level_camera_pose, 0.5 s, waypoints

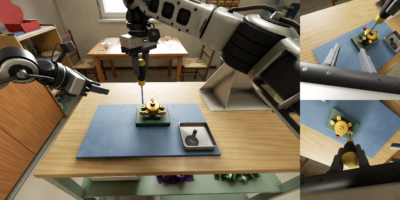R -33 207 407, 0 100 0, -72 0 -69, 29. L -177 253 363, 49 67 55, 75 0 -66, 48. Base. Head -6 40. Camera 478, 0 65 76, 100 0 0
R492552352500600500428500431029 L456563341549567555575500434048 B500500500 E500500

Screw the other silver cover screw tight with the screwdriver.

R492555352500600500428500431019
